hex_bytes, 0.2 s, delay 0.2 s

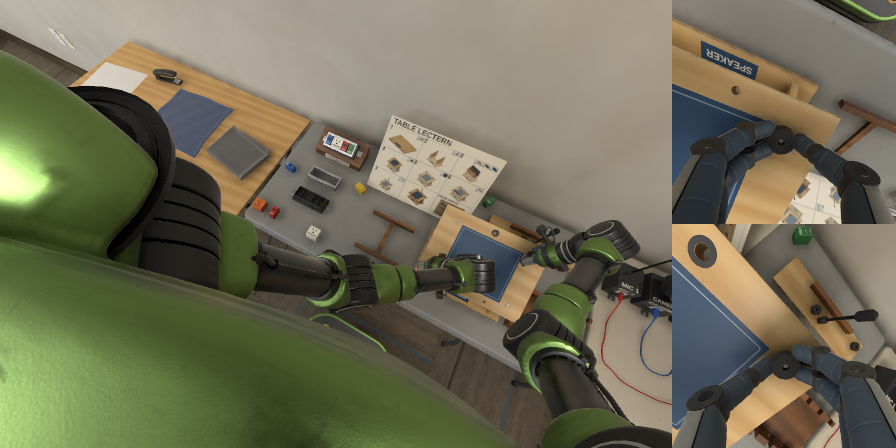R 603 845 273, 18 94 29, 89 -28 35, 16, tips 0 -17 145, 12 16 146, -12 16 146. L 314 902 252, 17 94 29, -97 11 22, 16, tips 0 16 144, 12 -17 146, -12 -17 146. Base. Camera 1792, 0 91 41, 100 0 0

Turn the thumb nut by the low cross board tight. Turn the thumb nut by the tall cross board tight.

806802800808810D9FFD28008008008008008008008008007FA7F97FC7F980FD8BFDA800800800800800800800800800800800800
